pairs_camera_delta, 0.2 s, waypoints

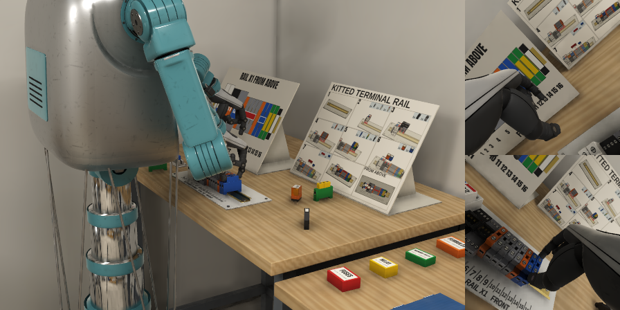R -1 53 1730, 0 96 28, 87 -14 47, 19, tips 15 23 124, 16 70 125, 6 45 63. L -5 -68 1908, 0 96 27, -87 14 -48, 35, tips 15 -12 124, 15 -81 125, 6 -44 74. Base. Camera 1402, 0 -96 -27

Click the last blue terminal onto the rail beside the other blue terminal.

R: position x=-1 y=+10 z=+2 rotation rx=-0.1 ry=+0.0 rz=+0.1 grip=-15 thumb thumb_x=+2 thumb_y=+23 thumb_z=-6 index index_x=+2 index_y=-22 index_z=-7 middle middle_x=+0 middle_y=+0 middle_z=+0 | L: position x=+0 y=+0 z=+0 grip=+1 thumb thumb_x=+0 thumb_y=+0 thumb_z=+0 index index_x=+0 index_y=+0 index_z=+0 middle middle_x=+0 middle_y=+0 middle_z=+0 | base forward=+0 left=+0 turn_left=+0.0
